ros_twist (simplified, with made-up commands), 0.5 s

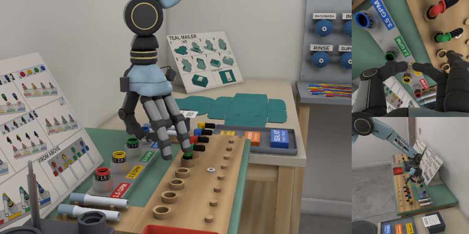R 780 -209 65, 0 1 -100, -62 78 1, 10, tips 0 -19 158, 30 97 176, 0 15 160, -30 96 176. Camera 844 692 375, -14 -95 -28, -99 15 0

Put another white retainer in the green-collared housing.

twist: {linear: {x: 0.046, y: -0.079, z: 0.000}, angular: {x: 0.00, y: 0.00, z: 0.00}}
gripper: {position: 0.000}
thumb: {thumb_x: 0.000, thumb_y: 0.000, thumb_z: 0.000}
index: {index_x: 0.000, index_y: -0.002, index_z: 0.001}
middle: {middle_x: 0.000, middle_y: 0.000, middle_z: 0.000}
ring: {ring_x: 0.000, ring_y: -0.003, ring_z: 0.002}
